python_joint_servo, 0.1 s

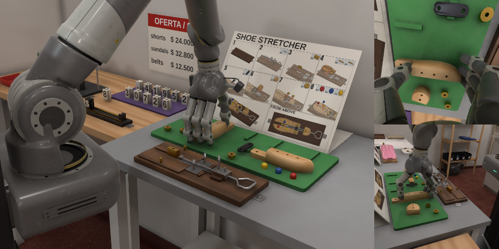R joints 10 36 38 107 -51 51 -163, 577 174 43, 10 -3 -99, -94 -33 -8, 106, tips 0 -67 176, 30 60 178, 0 62 178, -30 70 178. Torso joints 744. Camera -159 -745 547, 53 75 -39, 82 -57 1
arm.servo_j([0.169, 0.634, 0.661, 1.875, -0.886, 0.894, -2.852])
arm.gripper.move(0.106)
arm.move_thumb(0.000, -0.067, 0.176)
arm.move_index(0.030, 0.060, 0.178)
arm.move_middle(0.000, 0.062, 0.178)
arm.move_ring(-0.030, 0.070, 0.178)
torso.move(0.744)

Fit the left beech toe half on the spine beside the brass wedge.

arm.servo_j([0.167, 0.633, 0.658, 1.879, -0.890, 0.886, -2.842])
arm.gripper.move(0.090)
arm.move_thumb(0.000, -0.054, 0.177)
arm.move_index(0.030, 0.054, 0.178)
arm.move_middle(0.000, 0.054, 0.178)
arm.move_ring(-0.030, 0.060, 0.179)
